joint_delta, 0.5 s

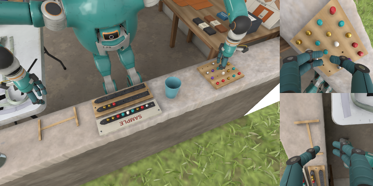R joints 90 117 -62 126 106 -77 -146, 381 -398 122, -1 1 -100, -100 0 1, 33, tips 0 -25 145, 12 24 146, -12 24 147. L joints 115 102 -103 96 -77 69 -22, 476 486 48, -1 0 -100, 79 -61 -1, 14, tips 0 16 130, 12 -15 131, -12 -15 131. Torso joints 336. Base. Camera 901 -101 679, -55 16 -82, 36 93 -5

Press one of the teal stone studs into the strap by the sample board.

R500500500500500500500501t500499500i500499500m500500500 L473486493495496465502501t500500500i500500500m500500500 B500500500
